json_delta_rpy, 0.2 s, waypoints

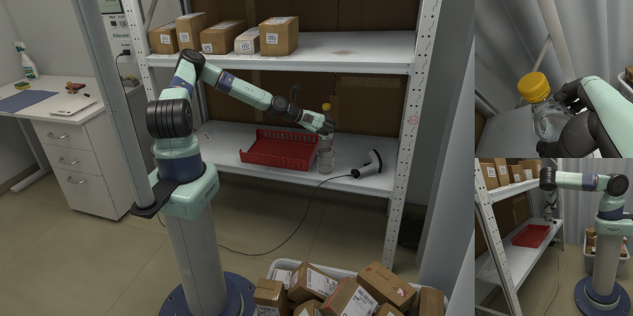R 584 -361 732, 74 -35 -57, -43 -90 0, 49, tips 15 14 124, 21 77 125, 4 79 125, -13 78 122, -27 74 109. Camera -749 -616 1396, 76 40 -52, 41 -91 -10

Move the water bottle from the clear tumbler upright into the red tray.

{"arm": {"position": {"x": 21.3, "y": 26.9, "z": 1.5}, "rotation": {"roll": -0.1, "pitch": 0.5, "yaw": 5.6}, "grip": 0.36, "thumb": {"thumb_x": 1.6, "thumb_y": 23.9, "thumb_z": -4.5}, "index": {"index_x": -0.7, "index_y": -13.4, "index_z": -2.2}, "middle": {"middle_x": -0.1, "middle_y": -9.5, "middle_z": -1.9}, "ring": {"ring_x": 0.6, "ring_y": -3.8, "ring_z": -0.5}, "little": {"little_x": 0.1, "little_y": 0.2, "little_z": 0.0}}}
